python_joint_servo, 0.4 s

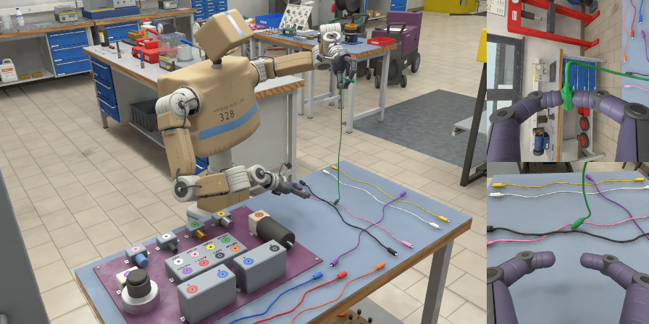R joints 24 21 -12 100 -68 -23 131, 463 -93 89, 43 75 -50, 87 -50 0, 26, tips 0 -22 130, 0 21 130. L joints 102 23 -56 84 -61 -10 115, 563 22 484, 62 -71 -34, -41 8 -91, 6, tips 0 12 129, 0 -11 130. Torso joints 492. Base. Camera 1101 -1352 906, -53 73 -44, 82 57 -4
right.servo_j([0.414, 0.364, -0.214, 1.752, -1.192, -0.397, 2.282])
right.gripper.move(0.026)
right.move_thumb(0.000, -0.022, 0.130)
right.move_index(0.000, 0.021, 0.130)
left.servo_j([1.779, 0.405, -0.972, 1.469, -1.060, -0.173, 2.009])
left.gripper.move(0.006)
left.move_thumb(0.000, 0.012, 0.129)
left.move_index(0.000, -0.011, 0.130)
torso.move(0.492)
base.move(0.000, 0.000, 0.000)

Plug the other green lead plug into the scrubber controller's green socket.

right.servo_j([0.430, 0.326, -0.242, 1.739, -1.166, -0.479, 2.320])
right.move_thumb(0.000, -0.022, 0.131)
left.gripper.move(0.000)
left.move_thumb(0.000, -0.009, 0.114)
left.move_index(0.000, 0.023, 0.097)
